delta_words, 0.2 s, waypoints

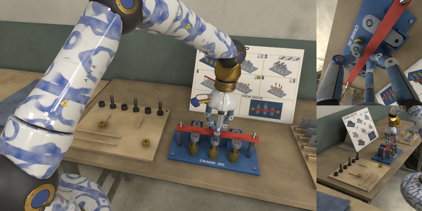R 191 448 554, -1 100 -1, 23 1 97, 13, tips 0 -25 149, 7 6 147, -8 6 148. Base. Camera 537, 0 54 84, 100 0 0

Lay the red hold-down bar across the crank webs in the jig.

R left 1 near 1 close 1t500499500i501500500m499500500 B500500500
